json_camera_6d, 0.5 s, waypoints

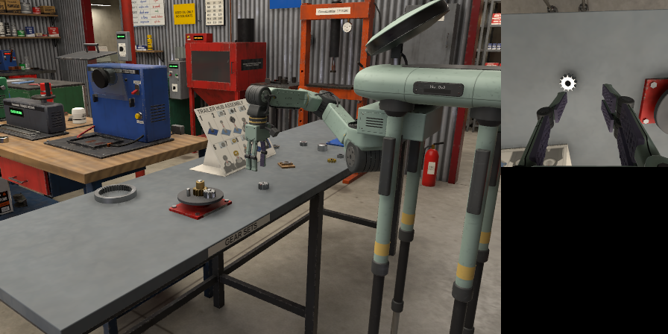R 25 -12 1540, -1 96 29, -62 22 -75, 54. Base. Camera 1379, 0 -96 -29
{"arm": {"position": [0.025, -0.012, 1.540], "rotation": [0.784, 0.184, -0.592, -0.620, 0.220, -0.753], "gripper": 0.054}, "base": [0.000, 0.000, 0.000]}

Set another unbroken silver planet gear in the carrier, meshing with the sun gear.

{"arm": {"position": [0.050, 0.015, 1.576], "rotation": [0.780, 0.180, -0.599, -0.625, 0.224, -0.747], "gripper": 0.054}, "base": [0.000, 0.000, 0.000]}
